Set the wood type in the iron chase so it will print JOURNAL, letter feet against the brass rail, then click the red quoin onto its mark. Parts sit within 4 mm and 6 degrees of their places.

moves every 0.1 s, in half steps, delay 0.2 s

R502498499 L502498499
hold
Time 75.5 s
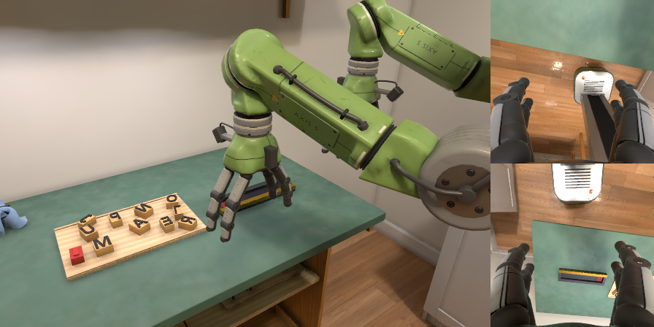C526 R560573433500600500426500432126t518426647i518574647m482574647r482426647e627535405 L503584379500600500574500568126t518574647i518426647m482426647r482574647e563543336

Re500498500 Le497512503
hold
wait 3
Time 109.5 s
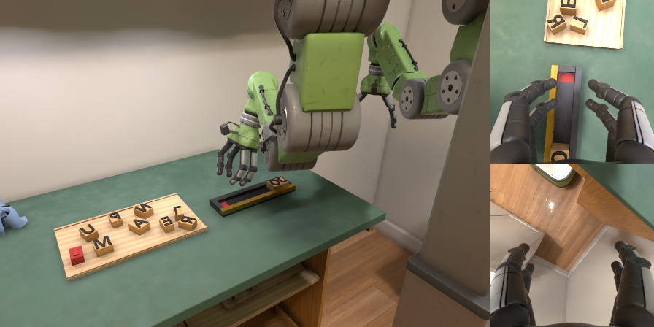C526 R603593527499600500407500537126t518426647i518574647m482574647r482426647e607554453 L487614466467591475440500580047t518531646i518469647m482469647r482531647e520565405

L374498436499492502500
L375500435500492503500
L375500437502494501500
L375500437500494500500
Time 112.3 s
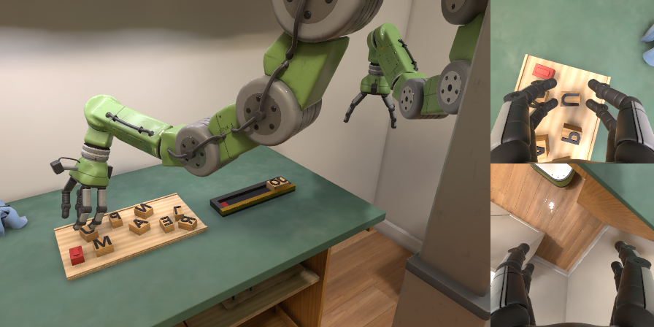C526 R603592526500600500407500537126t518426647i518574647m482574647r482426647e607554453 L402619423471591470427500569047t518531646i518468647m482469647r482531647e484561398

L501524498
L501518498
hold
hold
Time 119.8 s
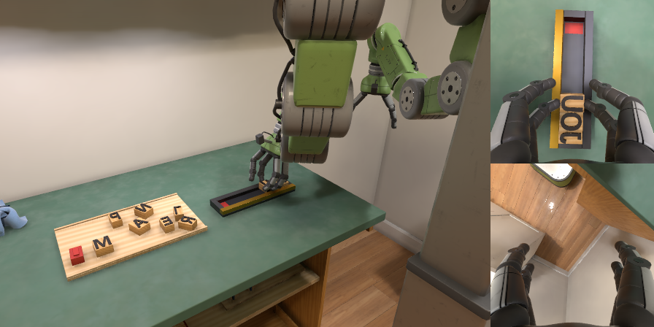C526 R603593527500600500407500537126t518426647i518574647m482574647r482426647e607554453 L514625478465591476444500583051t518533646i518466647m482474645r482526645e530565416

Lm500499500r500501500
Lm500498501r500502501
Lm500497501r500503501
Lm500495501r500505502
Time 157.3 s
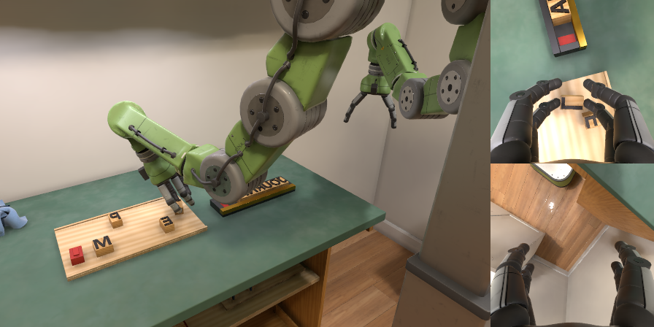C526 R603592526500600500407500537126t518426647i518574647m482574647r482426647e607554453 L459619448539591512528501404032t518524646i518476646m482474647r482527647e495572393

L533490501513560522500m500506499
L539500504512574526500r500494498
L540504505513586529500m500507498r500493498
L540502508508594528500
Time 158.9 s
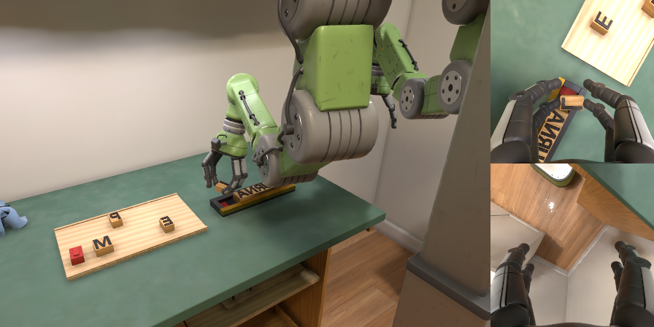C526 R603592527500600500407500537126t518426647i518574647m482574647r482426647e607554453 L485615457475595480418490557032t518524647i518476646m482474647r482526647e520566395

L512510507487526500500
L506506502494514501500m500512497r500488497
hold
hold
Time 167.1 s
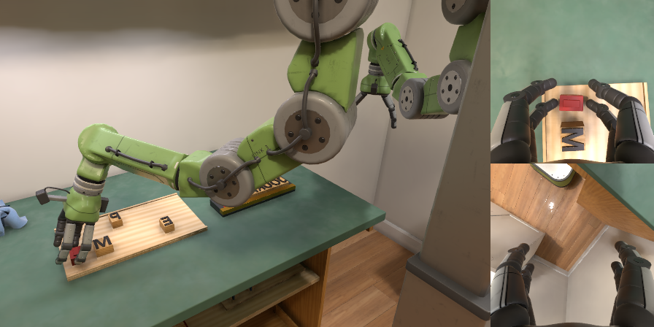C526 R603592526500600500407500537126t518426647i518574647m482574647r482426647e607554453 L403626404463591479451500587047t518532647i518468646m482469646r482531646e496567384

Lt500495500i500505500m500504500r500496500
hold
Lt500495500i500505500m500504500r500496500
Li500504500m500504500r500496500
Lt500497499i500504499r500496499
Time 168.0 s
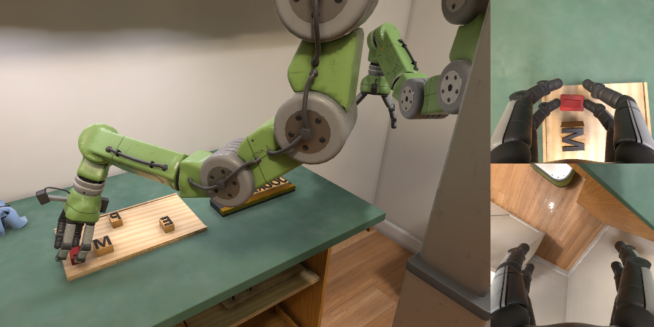C526 R603592526500600500407500537126t518426647i518574647m482574647r482426647e607554453 L403626403463590479451500587024t518521645i518481644m482474646r482526646e496567384

L501496498t500511504i500484506m500501501r500498501
L501486498m500502501
L503474500
L506458502r500496500
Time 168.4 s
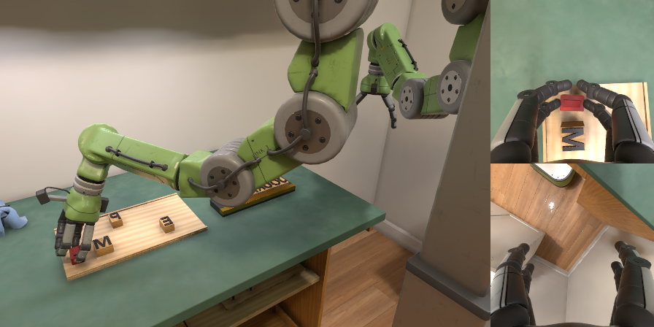C526 R603592526500600500407500537126t518426647i518574647m482574647r482426647e607554453 L403625403463590479451500587014t518517644i518487643m482474647r482526646e496567384

L514448509m500504499
L535454521500498500500m500505499r500495500
L557466537
L581482552m500506499r500494499
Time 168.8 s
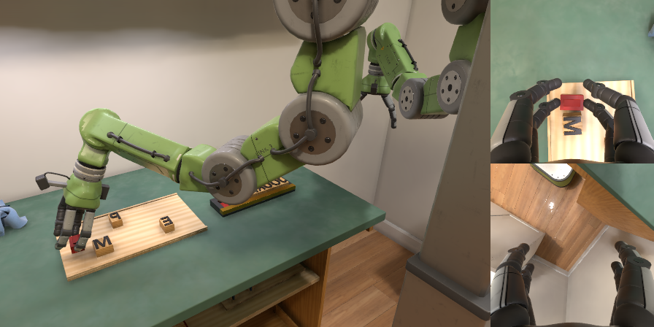C526 R603592526500600500407500537126t518426647i518574647m482574647r482426647e607554453 L405617405462590480451500587031t518524646i518476647m482473647r482526647e497566384

L600494565500496500500
L613500574m500507499
L616500576500496497500r500493498
L619500576500496497500
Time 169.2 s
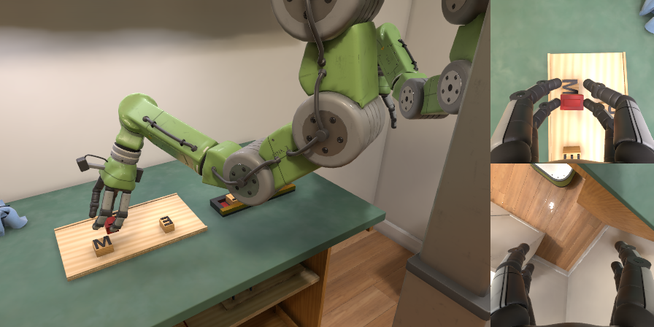C526 R603592526500600500407500537126t518426647i518574647m482574647r482426647e607554453 L426613419462590479450499586032t518524646i518476647m482474647r482526648e509567384

L618500577500496497500m500507498r500492497
L618504577500496497500m500508498
L618504577501494498500
L618508577m500509497r500492497
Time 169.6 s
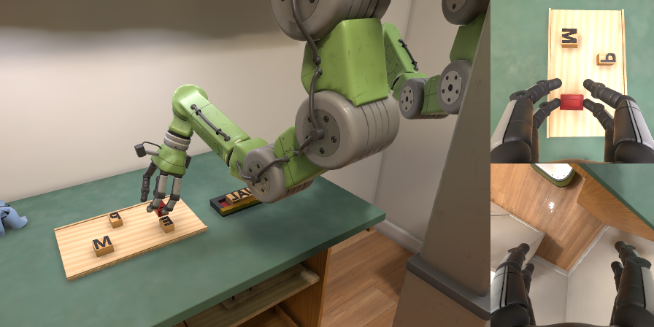C526 R603592526500600500407500537126t518426647i518574647m482574647r482426647e607554453 L448613434463590478448500585032t518524646i518476647m482474648r482526647e515567385

L613512574501496498500
L601518563m500510497r500491498
L581518552500498497500
L556514536m500510497r500490498
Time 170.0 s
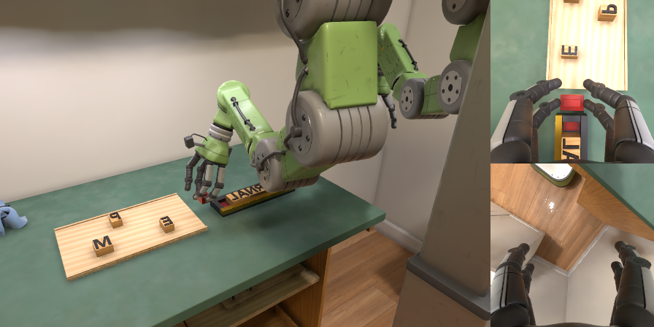C526 R603592527500600500407500537126t518426647i518574647m482574647r482426647e607554453 L472615450463590477445499584032t518524646i518476647m482474647r482526646e519566391

L533510520501498498500
L515506507r500489497
Lm500510497
Lm500511497r500488497
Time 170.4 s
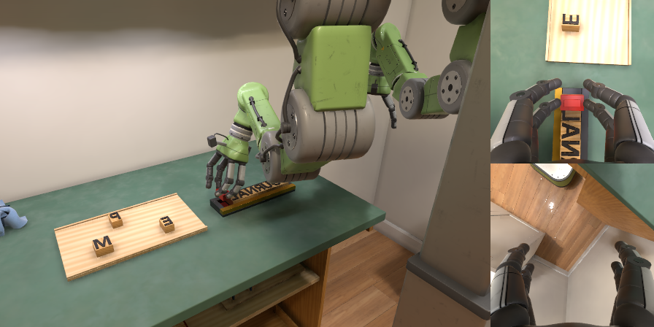C526 R603593527500600500407500537126t518426647i518574647m482574647r482426647e607554453 L483618457464590476444500583032t518524646i518476647m482475647r482526647e521566397

hold
hold
L501498498r500487497
Lm500512497
hold
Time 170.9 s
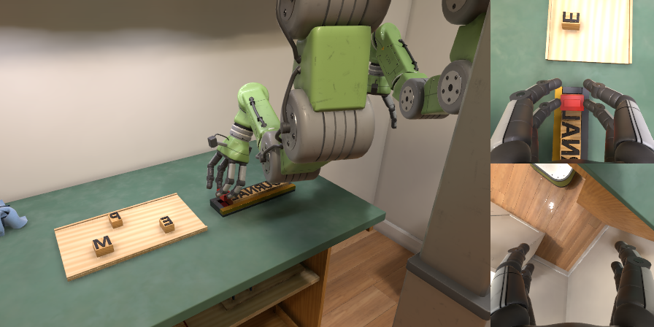C526 R603592526500600500407500537126t518426647i518574647m482574647r482426647e607554453 L483618457464590476444500583032t518524646i518476647m482475647r482526647e521566397

Lr500486497
hold
Lm500513497
Lr500486496
Lm500514496
L497498497r500486496
Lr500485496
Lm500515496
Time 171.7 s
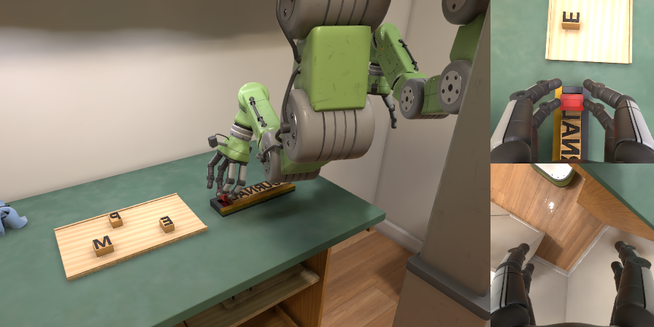C526 R603592527500600500407500537126t518426647i518574647m482574647r482426647e607554453 L483618458464590476444500583032t518524646i518476647m482474647r482525647e521566397

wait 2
L500504497m500516495r500485495
L500510497
L501514498500502500500r500484495
L501516498m500517495
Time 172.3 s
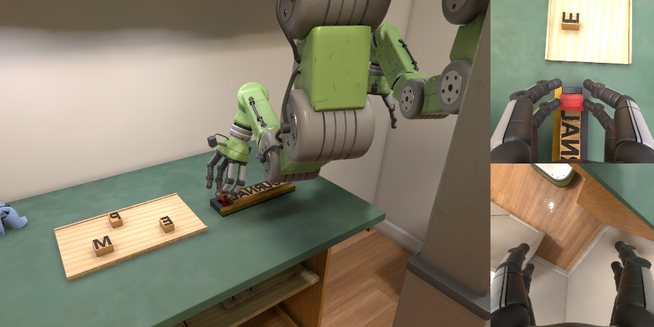C526 R603592527500600500407500537126t518426647i518574647m482574647r482426647e607554453 L483619457464590476444500583032t518524646i518476647m482474647r482525647e521566397

L501516498
L503514500
L501512498m500518495
L500510497r500483495
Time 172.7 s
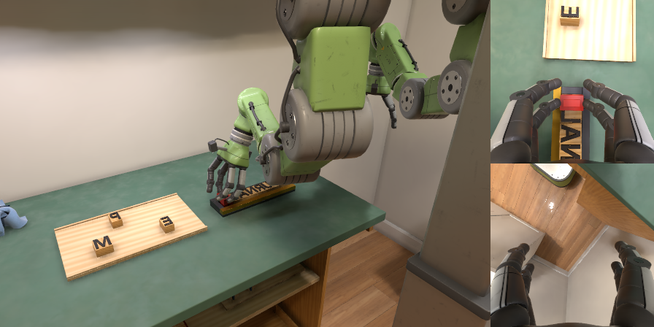C526 R603592527500600500407500537126t518426647i518574647m482574647r482426647e607554453 L483622458464590476445500583032t518524646i518476647m482474647r482525647e521567397

L498506496
hold
Lm500519494r500483494
L498500499
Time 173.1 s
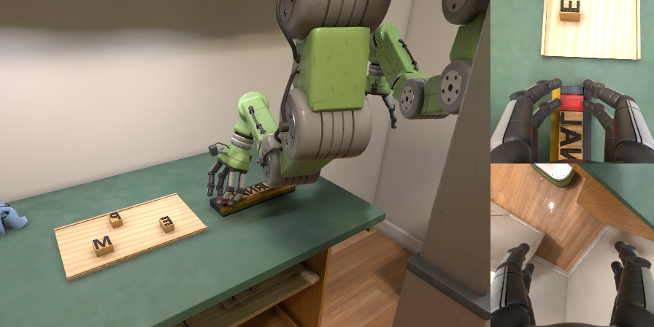C526 R603592527500600500407500537126t518426647i518574647m482574647r482426647e607554453 L483624458464590476445500583032t518524646i518476647m482474647r482525647e521568397

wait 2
L500500497t500504501i500497500m500516495r500486495
Lt500509500i500491500m500510496r500492496
Lt500510500i500490500m500507496r500495496
Lm500505497r500496497
Lt500503500m500504498r500497498
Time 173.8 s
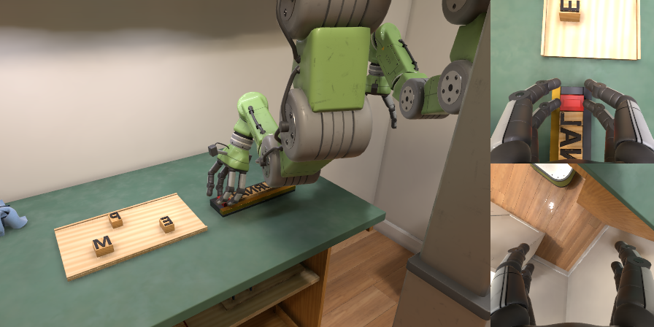C526 R603592527500600500407500537126t518426647i518574647m482574647r482426647e607554453 L483624458464590476445500583038t518527647i518473647m482475646r482526646e521568397

Li500499500m500502499r500498499
Lm500501499r500499500
Lm500500499r500501500
Lm500499500r500502501
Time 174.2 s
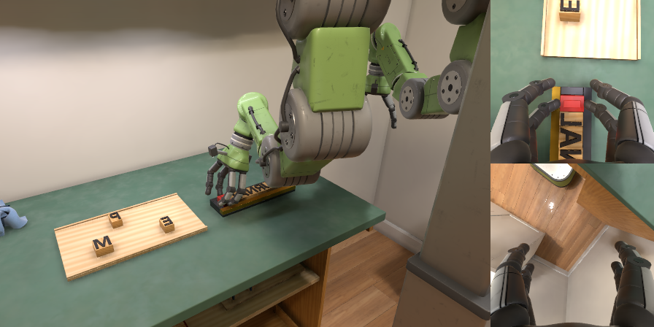C526 R603592527500600500407500537126t518426647i518574647m482574647r482426647e607554453 L483625458464590476445500583052t518534647i518466647m482474645r482527645e521568397

Lm500497501r500503501
Lm500496501r500504501
Lm500495502r500505501
Lm500495501
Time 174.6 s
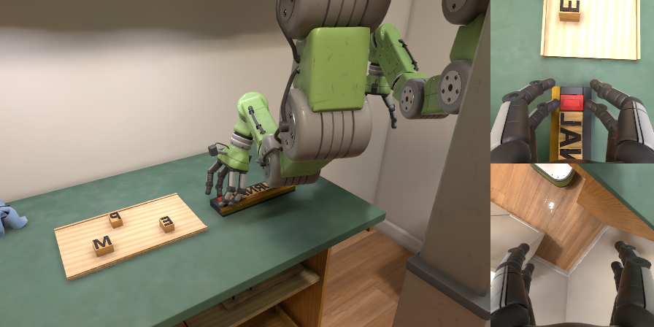C526 R603592527500600500407500537126t518426647i518574647m482574647r482426647e607554453 L483624458464590476445500583052t518534647i518466647m482472645r482529646e521568397

Lt500497500i500503500m500501501r500498501
L500492497t500492500i500509500m500508500r500491500
L500486497t500488500i500512500m500512500r500488500
L500482497t500488500i500512500m500512500r500488500
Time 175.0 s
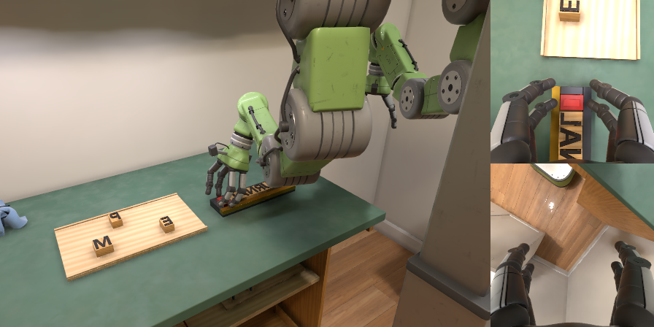C526 R603592527500600500407500537126t518426647i518574647m482574647r482426647e607554453 L483624458464590476445500583047t518531647i518469647m482470646r482530647e521567397

L500484497t500488500i500512500m500511500r500488500
L500488497501498498500t500497499i500505499m500504499r500495499
L498496496t500489496i500516494m500515494r500484494
Lt500497500i500504500m500503500r500498500
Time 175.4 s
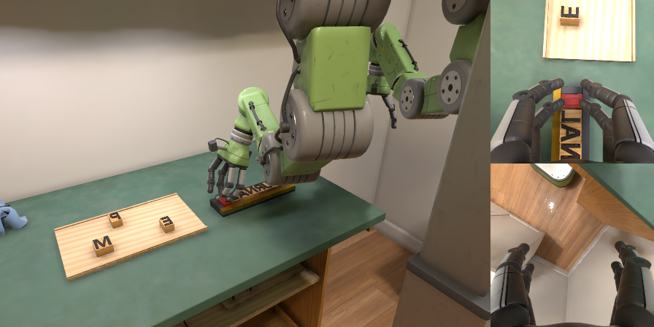C526 R603592527500600500407500537126t518426647i518574647m482574647r482426647e607554453 L483621458465591477444500583020t518518646i518482647m482483646r482517647e521567397

Lt500493498i500510497m500509497r500491497
Lt500503502i500496503m500495503r500505503
Lt500498499i500504499m500503499r500497499
Lt500492497i500512495m500512495r500488495
Lt500500501i500501500m500500501r500500501
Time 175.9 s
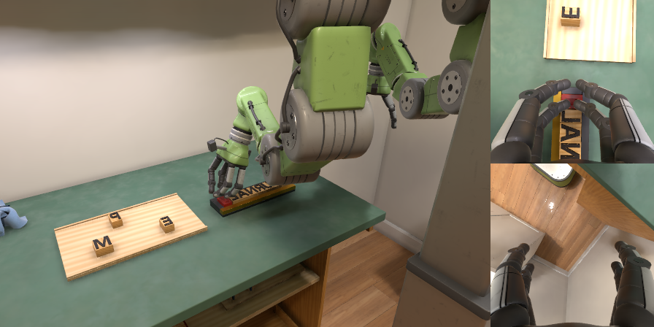C526 R603592527500600500407500537126t518426647i518574647m482574647r482426647e607554453 L483621457465591477444500583008t518513645i518489645m482489645r482511645e521567396

L500502497t500504502i500493502m500494503r500506503
L500504497
L500506497t500503501
L501506498
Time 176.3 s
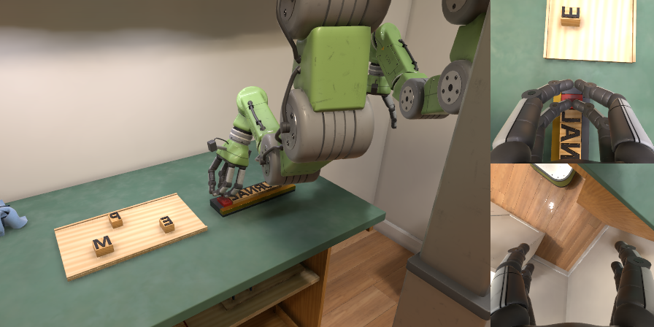C526 R603592527500600500407500537126t518426647i518574647m482574647r482426647e607554453 L483621457465591477444500583007t518513646i518490645m482489646r482511646e521567396

L500506497i500499501
L500506497r500503501
Lm500498501
hold
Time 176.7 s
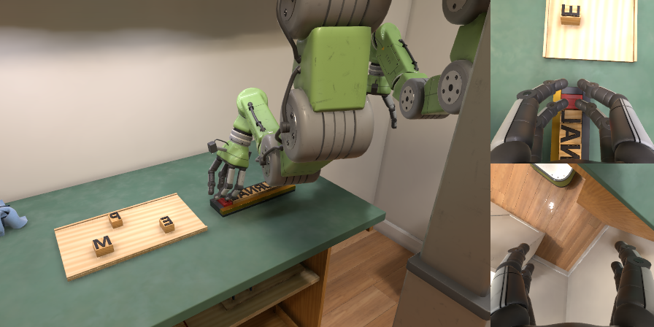C526 R603592526500600500407500537126t518426647i518574647m482574647r482426647e607554453 L483622457465591477444500583013t518515646i518485646m482487646r482512646e521567396

Lr500504501
L500506497
Lm500498501r500505501
hold
Lt500503500i500497499m500494501r500508501
L500496497t500509500i500492500m500487501r500515501
L497480495t500514500i500486500m500479501r500522501
L483456483503500497500t500517500i500483500m500477500r500520500
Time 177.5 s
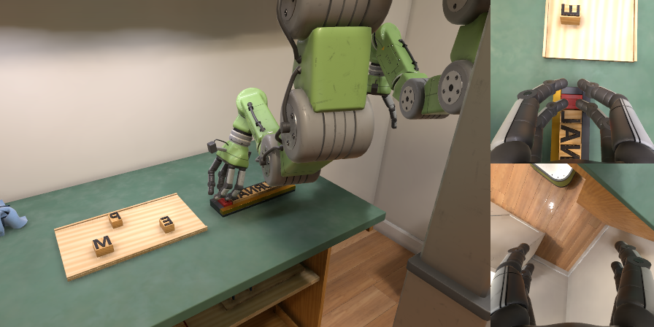C526 R603592526500600500407500537126t518426647i518574647m482574647r482426647e607554453 L483622458465591477444500583016t518516646i518484646m482486646r482515646e520567397

L467438467504500493500t500517500i500481500m500482500r500516500
L450428453506500490500t500518500i500481500m500485500r500514500
L437426445507500488500t500515500i500484500m500489500r500512500
L431438442507500488500
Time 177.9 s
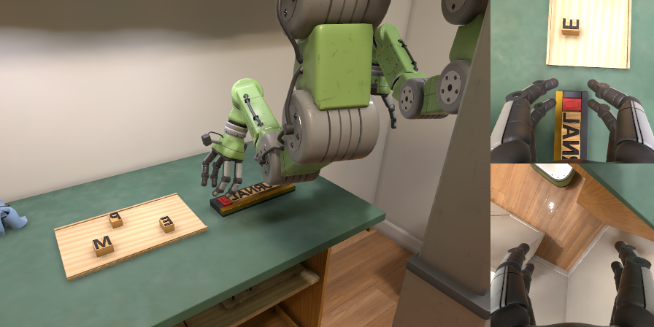C526 R603593527500600500407500537126t518426647i518574647m482574647r482426647e607554453 L480614455468592478444500583049t518533647i518468647m482463647r482537647e520565394

L429454441507498488500t500504500
L432474444506498490500
L437488447506500490500
L454496459504500493500
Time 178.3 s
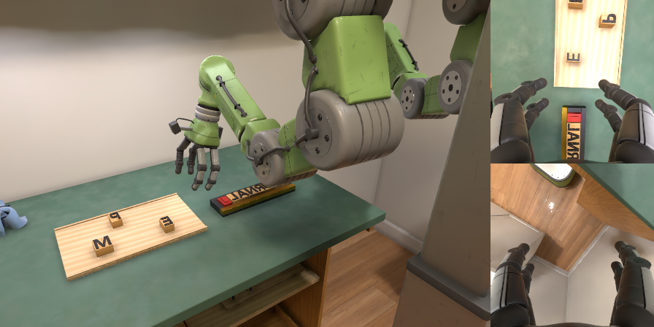C526 R603592526499600500407500537126t518426647i518574647m482574647r482426647e607554453 L464600441478596485444499583079t518548647i518453647m482453647r482548647e516560386

L472500471502500494500
L486500486
hold
hold
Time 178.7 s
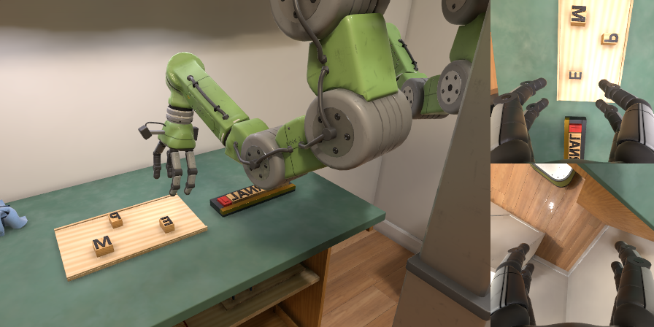C526 R603592526500600500407500537126t518426647i518574647m482574647r482426647e607554453 L456600434483598488444500583079t518548647i518453647m482453647r482548647e514560385

hold
hold
hold
hold
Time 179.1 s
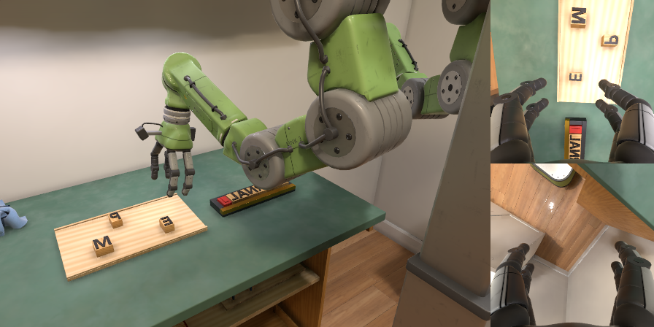C526 R603592526500600500407500537126t518426647i518574647m482574647r482426647e607554453 L455600434483598488444500583079t518548647i518453647m482453647r482548647e513560385

hold
hold
hold
hold
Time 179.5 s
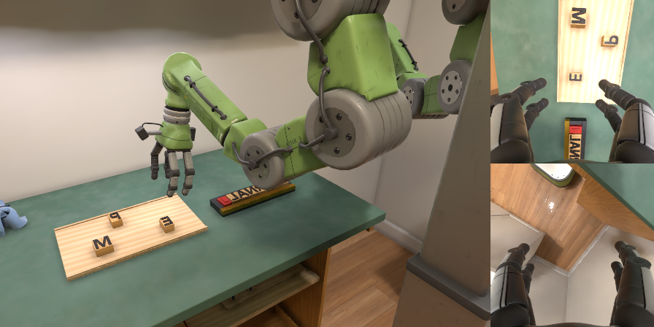C526 R603592526500600500407500537126t518426647i518574647m482574647r482426647e607554453 L455600434483598488444500583079t518548647i518453647m482453647r482548647e513560385

hold
hold
hold
hold
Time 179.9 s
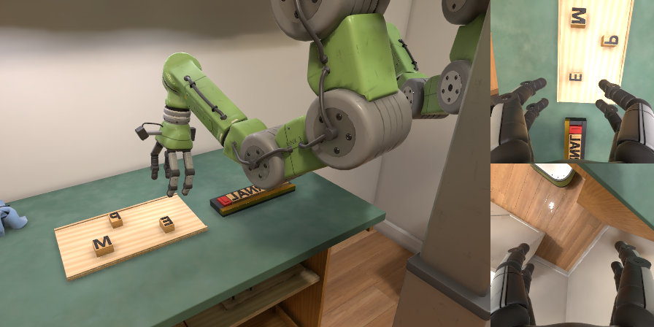C526 R603592526500600500407500537126t518426647i518574647m482574647r482426647e607554453 L455600434483598488444500583079t518548647i518453647m482453647r482548647e513560385

done
